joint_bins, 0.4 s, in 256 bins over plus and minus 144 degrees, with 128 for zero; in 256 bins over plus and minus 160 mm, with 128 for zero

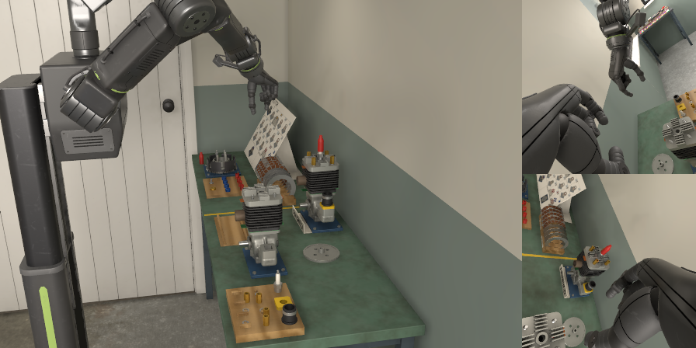R joints 138 23 -128 111 105 -33 37, 482 3 455, 0 -1 -100, 73 69 -1, 29, tips 13 10 105, 13 68 105, 5 36 62, -8 33 55, -18 33 50. L joints 104 76 -78 108 131 -65 -33, 449 230 544, 11 -29 -95, -36 88 -31, 18, tips 14 -18 90, 14 -60 91, 5 -36 62, -8 -34 55, -18 -32 50. Torso joints 855. Base. Camera 230 -1392 776, 17 93 -34, 98 -18 -2

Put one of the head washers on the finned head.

128 128 128 128 128 128 128 108 127 124 129 127 133 129 128 128 128 128 128 128 128 128 128 128 128 128 128 128 128 128 58 128 128 128 128 128 128 128 128 128 128 128 128 128 128 128 128 128 128 128
